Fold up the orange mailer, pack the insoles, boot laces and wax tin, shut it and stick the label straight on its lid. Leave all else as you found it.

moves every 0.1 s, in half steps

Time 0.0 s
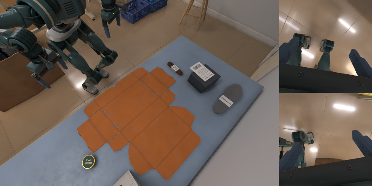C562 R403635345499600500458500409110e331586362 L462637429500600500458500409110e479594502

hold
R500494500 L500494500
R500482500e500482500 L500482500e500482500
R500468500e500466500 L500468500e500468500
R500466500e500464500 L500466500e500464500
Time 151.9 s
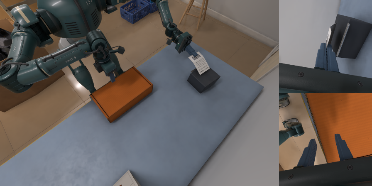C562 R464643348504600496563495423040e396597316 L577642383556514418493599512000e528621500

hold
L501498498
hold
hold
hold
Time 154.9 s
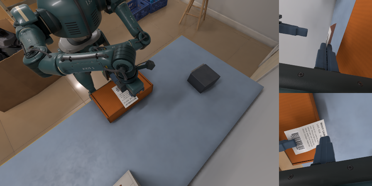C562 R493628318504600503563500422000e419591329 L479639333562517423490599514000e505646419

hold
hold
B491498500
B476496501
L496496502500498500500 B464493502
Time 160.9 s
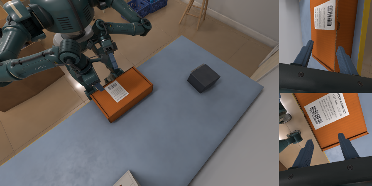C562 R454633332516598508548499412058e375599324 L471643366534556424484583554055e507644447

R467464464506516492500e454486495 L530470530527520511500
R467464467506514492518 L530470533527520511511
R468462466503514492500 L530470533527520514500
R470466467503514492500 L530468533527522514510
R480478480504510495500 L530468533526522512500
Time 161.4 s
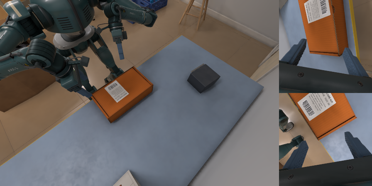C562 R446623323524597509536500407080e363596323 L479634374513576436489565575080e515634455

L527470531524520511500
L517482521517512508500
hold
hold
hold
hold
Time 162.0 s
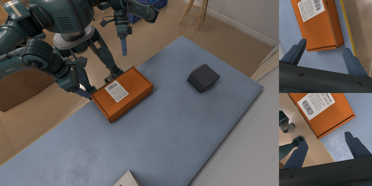C562 R445623323524597509535500406080e362596323 L482631378505582443492557581080e518629457

hold
L497502500
hold
hold
hold
hold
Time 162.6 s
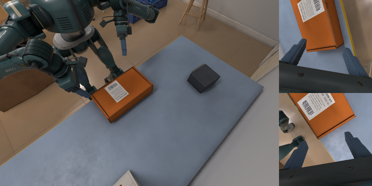C562 R446623323524597510535500407080e362596323 L481631378505582443492557581080e518629457

hold
hold
hold
hold
hold
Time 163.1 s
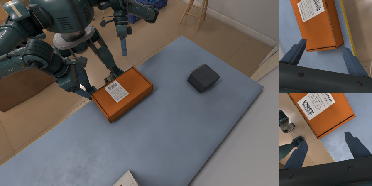C562 R446623323524597510535500407080e362596323 L481631378505582443492557581080e518629457

done
